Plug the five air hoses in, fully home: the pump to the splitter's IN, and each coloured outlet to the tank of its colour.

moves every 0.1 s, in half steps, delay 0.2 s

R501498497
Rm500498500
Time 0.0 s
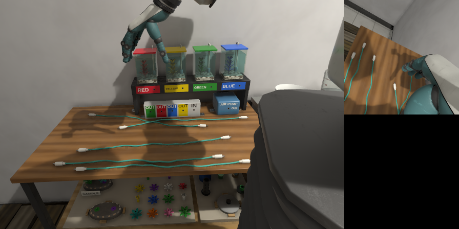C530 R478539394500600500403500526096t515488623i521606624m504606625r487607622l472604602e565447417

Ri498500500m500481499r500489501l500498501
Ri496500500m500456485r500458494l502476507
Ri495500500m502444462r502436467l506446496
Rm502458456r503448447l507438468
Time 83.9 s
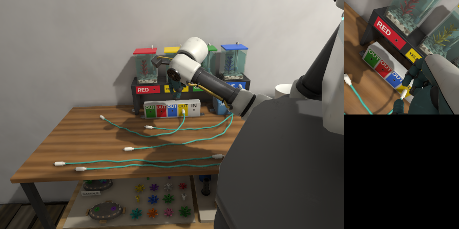C530 R496584429491599507474491596013t517527607i517567608m506544574r490541566l479539560e564568355

hold
R502498496
R501508497e502510503
R499524498e502526503
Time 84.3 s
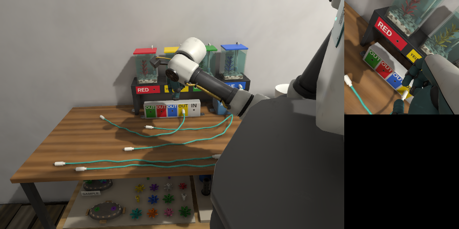C530 R496584429492599507474491596013t517527607i517567608m506544574r490541566l479539560e564568355

R499544498e502542503
R499554498e504550502
R499550498e504550502
R499544498e502548503
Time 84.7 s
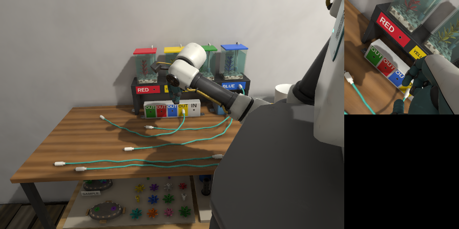C530 R496589429492599507474491596013t517527607i517567608m506544574r490541566l479539560e565572354

R499540498e502546506
R501540497e502546506
R501536497e502546506
R499536498e502546506
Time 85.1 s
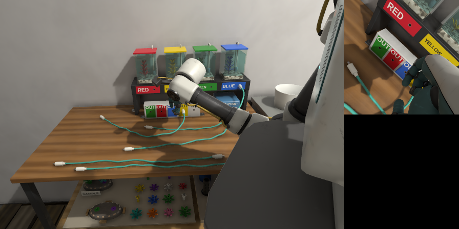C530 R496601429492599507474491596013t517527607i517567608m506544574r490541566l479539560e565585354

R499528498e500546510
R499514498e500532510
hold
hold
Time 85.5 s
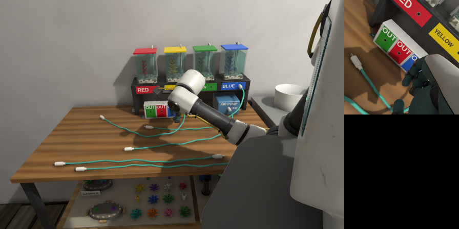C530 R496609429492599507474491596013t517527607i517567608m506544574r490541566l479539560e565594355

hold
hold
hold
R481498501497510509500
